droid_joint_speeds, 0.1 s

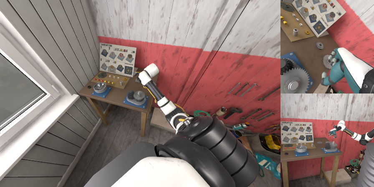R joints 18 31 101 11 -85 32, 507 -441 957, 1 -1 -100, 86 -51 1, 33, tips 16 14 112, 15 80 112, 6 44 74, -10 40 66, -22 39 59. Torso joints 390. Base. Head -36 48. Camera 62 -52 1490, 53 -40 -75, -59 -80 1

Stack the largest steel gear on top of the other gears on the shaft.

[0.28, 0.05, -0.96, 0.12, 0.61, -0.33, 0.71, 0.002, -0.051, -0.061, -0.012, 0.058, -0.039, 0.010, 0.000, 0.020, 0.010, 0.000, 0.020, 0.000, -0.010, 0.010, 0.000, 0.000, 0.000, 0.00, 0.00, 0.00]
